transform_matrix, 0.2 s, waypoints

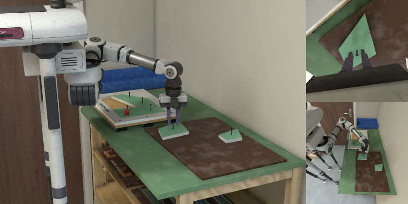R 627 117 56, 1 0 -100, 98 -19 1, 24. Base. Camera 22 -1574 729, 28 91 -31, 96 -29 -1
matrix: 0.193 0.981 0.005 0.627 0.981 -0.193 0.001 0.117 0.002 0.005 -1.000 0.056; gripper: 0.024
base: 0.000 0.000 0.000

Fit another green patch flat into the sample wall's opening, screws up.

matrix: 0.195 0.981 0.010 0.626 0.981 -0.195 -0.001 0.117 0.002 0.010 -1.000 0.045
base: -0.001 0.000 0.000
